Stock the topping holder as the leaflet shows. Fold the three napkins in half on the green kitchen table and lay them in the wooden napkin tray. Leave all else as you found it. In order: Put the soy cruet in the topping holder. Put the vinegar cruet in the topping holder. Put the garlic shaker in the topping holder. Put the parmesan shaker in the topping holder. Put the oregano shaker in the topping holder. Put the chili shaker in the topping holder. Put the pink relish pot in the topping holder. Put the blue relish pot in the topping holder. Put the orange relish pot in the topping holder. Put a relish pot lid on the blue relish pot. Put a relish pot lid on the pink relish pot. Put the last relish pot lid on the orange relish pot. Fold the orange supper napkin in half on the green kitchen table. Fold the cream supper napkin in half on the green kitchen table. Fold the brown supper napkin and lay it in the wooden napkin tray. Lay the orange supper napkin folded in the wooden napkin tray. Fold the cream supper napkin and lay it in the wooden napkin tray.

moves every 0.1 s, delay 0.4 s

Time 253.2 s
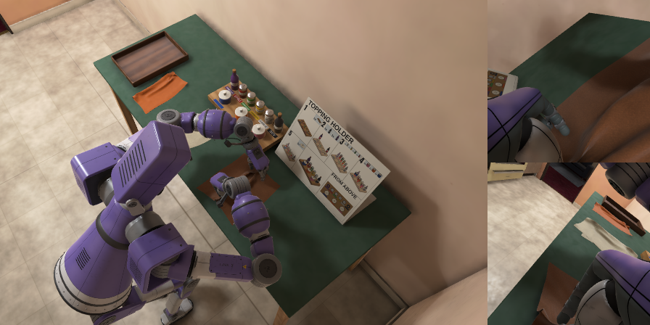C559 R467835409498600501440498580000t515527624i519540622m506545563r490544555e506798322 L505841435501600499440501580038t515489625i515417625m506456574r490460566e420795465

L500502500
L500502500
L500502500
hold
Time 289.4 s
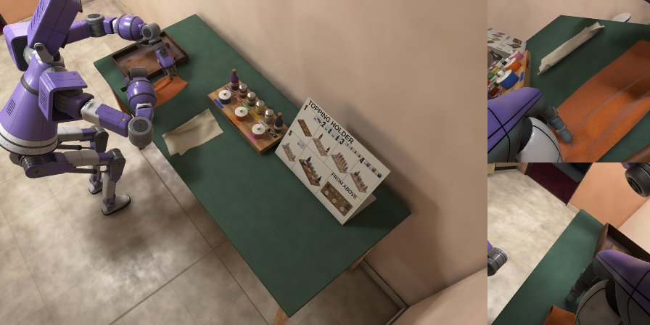C559 R363842548502600497440503580017t515526625i515572626m506544574r490540566e391798459 L400842578503600495441506580018t515476624i515431625m506457574r490460566e316800622

R502502499t500505500i501491499 L502502497t500493499i500504500
R502502498t500505500i501491499 L502502497t500493499i500504500
Rt500505500i501491499 L502502497t500493499i500505500
Rt500505500i501493500 L502502497i500505500
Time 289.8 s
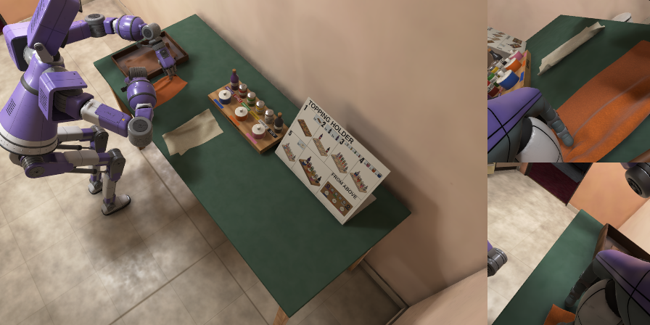C559 R363842548502600497440503580010t515531625i515569626m506544574r490540566e391798459 L400842578503600495441506580015t515476625i516436625m506457574r490460566e317799622

Rt500505500i501493500 L502502497t500495500i501505500
R501501499t500505500i501492500 L502502497t500495500i501505500
Rt500506500i501490499 Lt500494500i501505500
Rt500506500i502489498 Lt500492499i500505500
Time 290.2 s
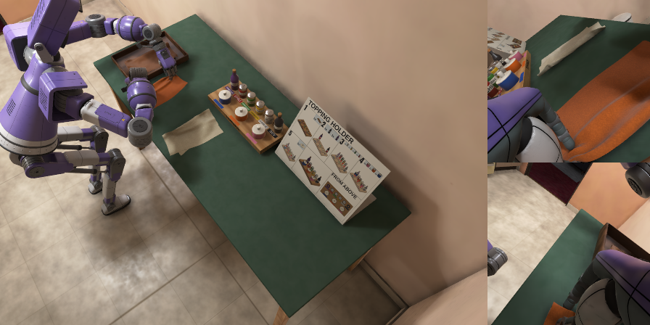C559 R363842547502600497440503580001t515536625i515562626m506544574r490540566e391797458 L401842577503600495441506580007t515471624i516441625m506457574r490460566e317800621

Ri502491497 Lt500491499i500505499
Rt500504498i501492498 Lt500491499i501505499
Rt501511496i502486495m500500498r500500498 Lt500492499i501504499
Rt501516495i502483494m500500497r500500497 Lt500491499
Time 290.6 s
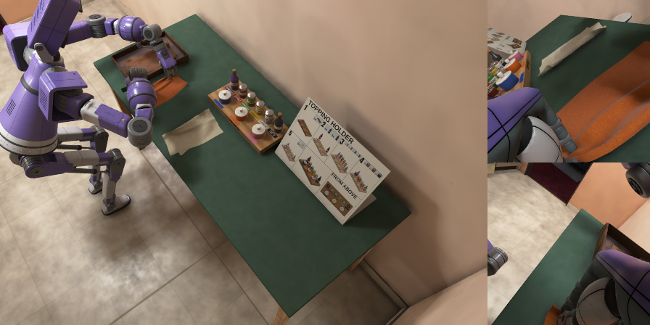C559 R363842547502600497440503580000t515541625i516556627m506544574r490540566e391797458 L401842576503600495441506580004t515470625i517446626m506456574r490460566e318799620

Rm500500497r500500497 Lt500491499i500503499
Rm500500497r500500497 Lt500489499
Rm500500497r500500497 Lt500488498
Rm500500497r500500497 Lt500490497
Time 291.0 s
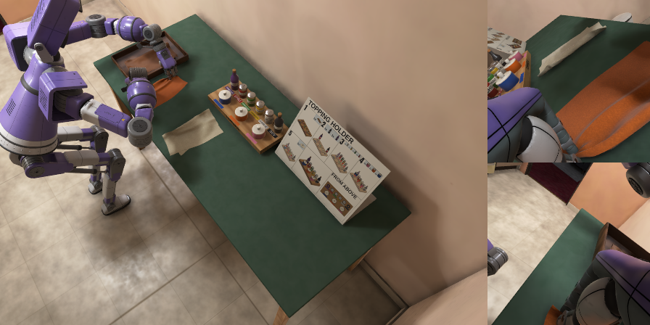C559 R363842547502600497440504580000t515541626i516554626m506544573r490540565e391797458 L401842576504600495441506580000t515466626i517450625m506456574r490460566e318800620

Rm500500497r500500497 Lt501486495i502508497m500500498r500500498
Rm500500497r500501497 Lt501482494i502512496m500500497r500500497
R501499499m500500497 L501500499m500500497r500500497
R501496499m500500497r500501498 L501497498m500500497r500500497
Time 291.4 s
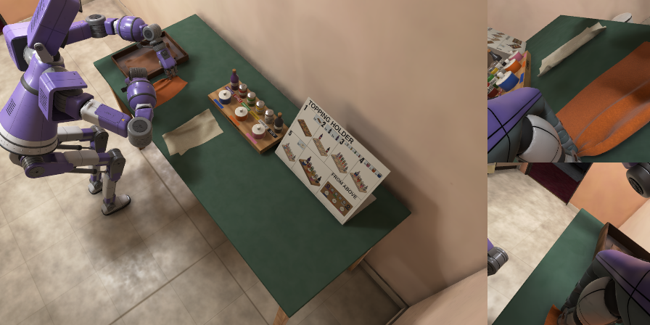C559 R363842547502600497440504580000t515542626i516555627m506544569r490540560e391797458 L401842576503600495441506580000t515464627i517449626m506456574r490460566e318799620

R501493499r500501498 L502493498m500500497r500500497
R501492499m500501498 L501491498m500500497r500500497
R501493498r500501499 L501491498m500500497r500499497
R501494498 L501492499m500500497r500499497
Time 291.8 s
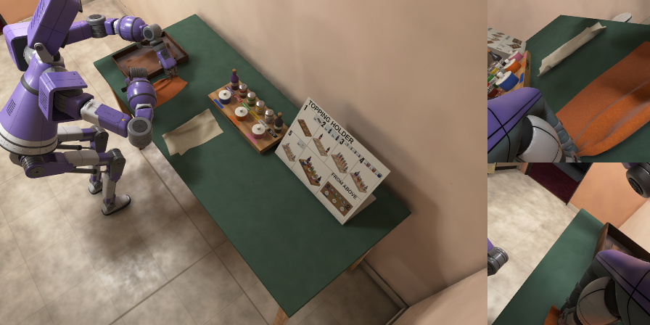C559 R363842547502600497440504580000t515542626i516555627m506544565r490541558e391797458 L402842576503600495441506580000t515464626i517449625m506456571r490460563e318799620

R501495499r500501500 L501494499m500500497
Lm500500497r500499498
hold
Lm500499498r500499499
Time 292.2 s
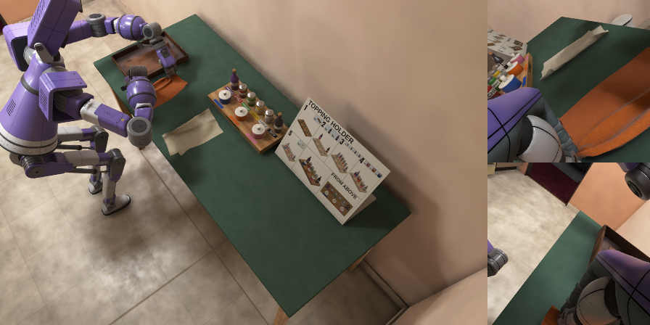C559 R364839546502600497440504580000t515542626i516555627m506545563r490542556e391796458 L402838575504600495441506580000t515464626i517449625m506456567r490459559e318798620

Lr500499499
R502494497 L502494498r500499499e502493500
R504487493501501500500e497490491 L504487494
R506482491e497486489 L505482492
R506481492 L505482493501500500500
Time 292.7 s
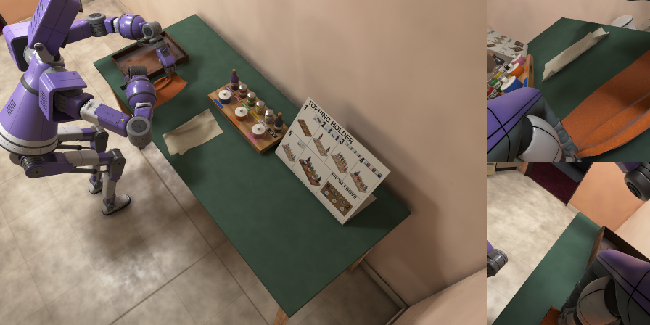C559 R364838546502600497440504580000t515542626i516555627m506545563r490543556e391795458 L402837575504600495441507580000t515464626i517449625m506456564r490458557e319797620

R505480495 L505481495
R504480496 L504480495501500501500
R502479497501500501500 L503480496501500501500
R502478498 L503478497
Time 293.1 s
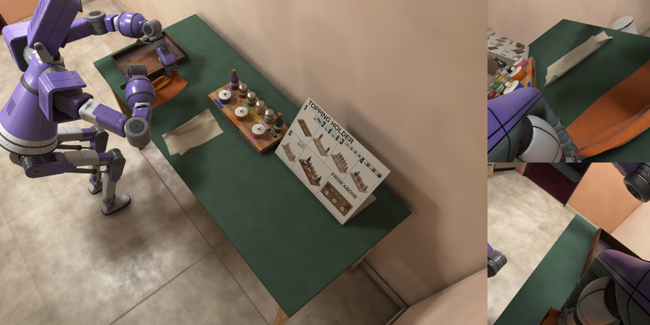C559 R366832543502600498441503581000t515542626i516555627m506545563r490543556e390791454 L404832572504600495441506580000t515464626i517449625m506455563r490457556e321793619

R502477500502500501500 L503478498501500501500
R502476500 L503477499502500501500
R502477500501500501500 L503478499502500501500
R502478501501500501500 L502479500
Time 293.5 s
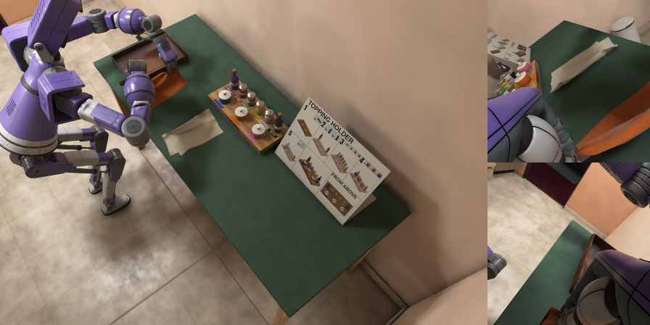C559 R367824542502600498441502581000t515542626i516555627m506545563r490543556e390789453 L405824571503600496441505580000t515464626i517449625m506455563r490457556e323789617

R502480503 L502481503
R501482505500500501500 L501484505
R501483509 L501484508
R500485512 L501485511e501486500
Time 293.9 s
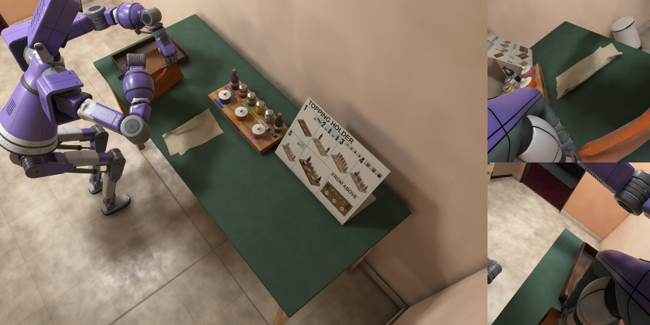C559 R368815542500600500441500581000t515542626i516555627m506545563r490543556e390786453 L406815570502600498441502580000t515464626i517449625m506455563r490457556e326783615

R500486515 L500487514e499487502
R499487517e508493521 L500487517e498491502
R499487521 L499488520
R499489522 L499489521
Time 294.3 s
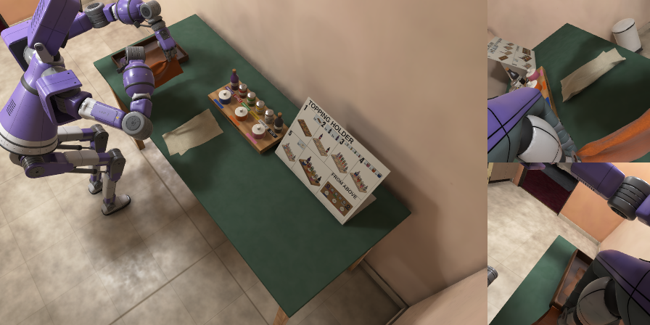C559 R368806544499600501441498581000t515542626i516555627m506545563r490543556e392785457 L407807572501600499441502580000t515464626i517449625m506455563r490457556e327779614

R499493515 L499494515
hold
hold
hold
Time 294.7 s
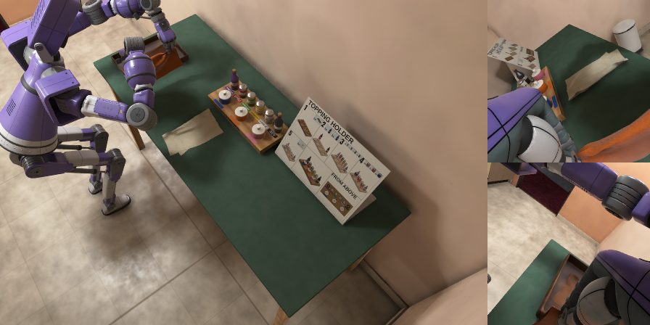C559 R368800552499600501441499581000t515542626i516555627m506545563r490543556e397782469 L407801580501600498441502580000t515464626i517449625m506455563r490457556e325774615

hold
hold
hold
hold
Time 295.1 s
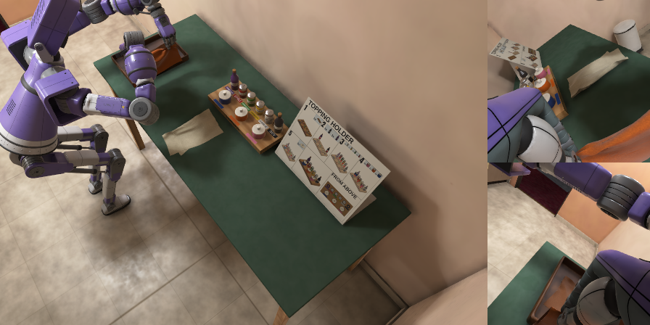C559 R368799555499600501441499581000t515542626i516555627m506545563r490543556e397781471 L407800583501600498441502580000t515464626i517449625m506455563r490457556e325774615

hold
hold
hold
hold
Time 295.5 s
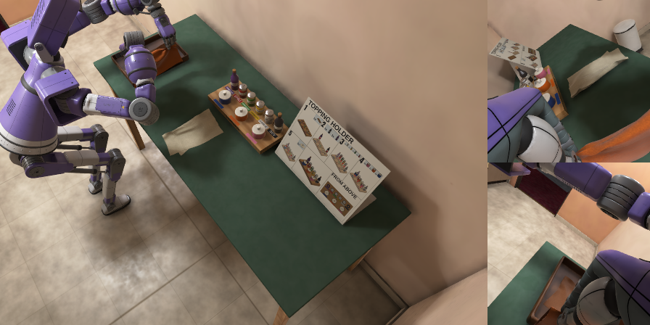C559 R368799555499600501441499581000t515542626i516555627m506545563r490543556e397781471 L407800583501600498441502580000t515464626i517449625m506455563r490457556e325774615

hold
hold
hold
hold
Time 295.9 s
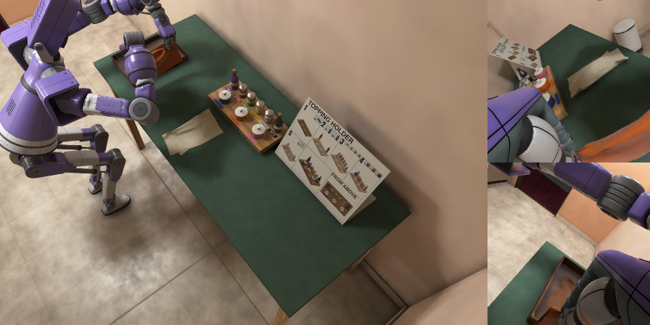C559 R368799555499600501441499581000t515542626i516555627m506545563r490543556e397781471 L407800583501600498441502580000t515464626i517449625m506455563r490457556e325774615

hold
hold
hold
hold
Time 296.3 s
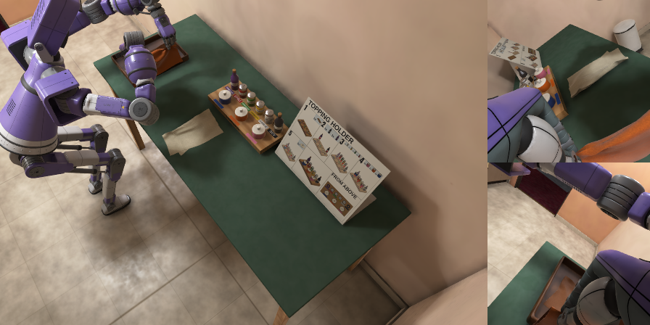C559 R368799555499600501441499581000t515542626i516555627m506545563r490543556e397781471 L407800583501600498441502580000t515464626i517449625m506455563r490457556e325774615

hold
hold
hold
hold
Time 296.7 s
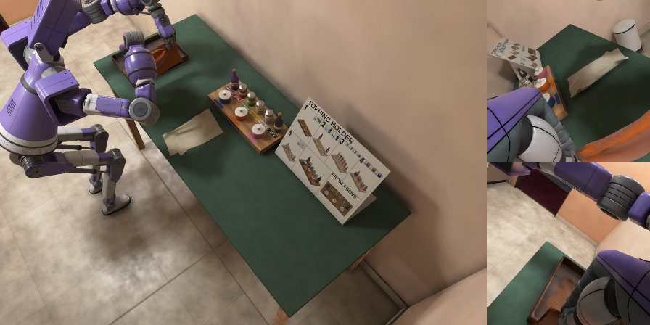C559 R368799555499600501441499581000t515542626i516555627m506545563r490543556e397781471 L407800583501600498441502580000t515464626i517449625m506455563r490457556e325774615

R500501502 L500501502
R501503509 L501506509
R503505516499500499500 L502512517
R502507520 L503515521
R501508520 L502515521499500500500
R500508519499500499500 L500514519499500499500
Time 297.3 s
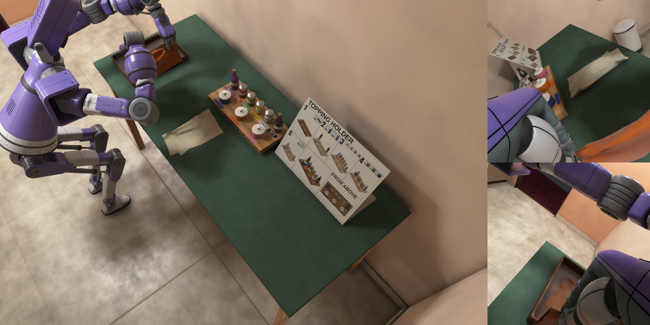C559 R368799555499600501441499581000t515542626i516555627m506545563r490543556e397781471 L407800583501600498441502580000t515464626i517449625m506455563r490457556e325774615

R499508519 L498514518499500499500
R496508518499500499500 L497513517499500499500
R495508517499500499500 L496514516498500499500
R493509517499500498500 L494514514498500498500
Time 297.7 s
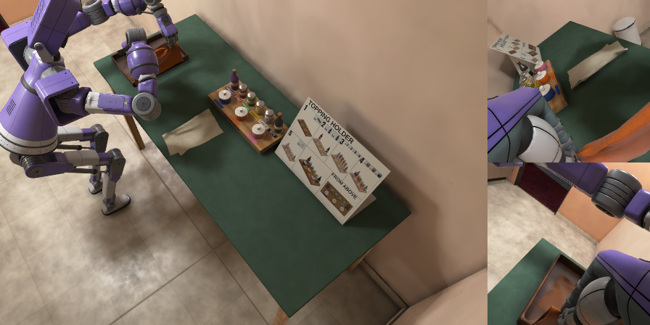C559 R369802563500600500441500581000t515542626i516555627m506545563r490543556e399783479 L408806591501600498441503580000t515464626i517449625m506455563r490457556e325777616

R492510516e500499516 L493514514498500498500
R491510516499500499500 L492513514497500498500
R490511516498500499500 L491513514497500498500
R489511516498500498500 L491513513496500497500
